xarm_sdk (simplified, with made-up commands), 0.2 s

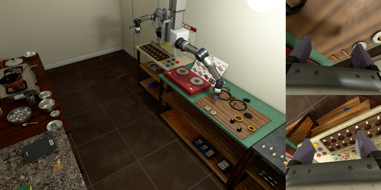R 198 -530 1138, 0 0 -100, -29 -96 0, 94. L 16 764 890, -1 0 -100, 75 66 0, 92. Base. Camera 1452 1724 2165, -39 -67 -63, -86 51 -1
right.set_servo_cartesian([198.5, -530.1, 1138.1, -179.9, -0.1, -16.9])
right.set_gripper_position(850)
left.set_servo_cartesian([16.4, 764.2, 890.1, -179.9, -0.4, 131.3])
left.set_gripper_position(829)
base.move(0.0, 0.0, 0.0)

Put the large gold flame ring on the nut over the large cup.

right.set_servo_cartesian([199.2, -529.6, 1137.9, -179.9, -0.1, -16.9])
left.set_servo_cartesian([17.3, 764.8, 890.6, -180.0, -0.4, 131.3])
base.move(-1.0, 59.8, 0.1)
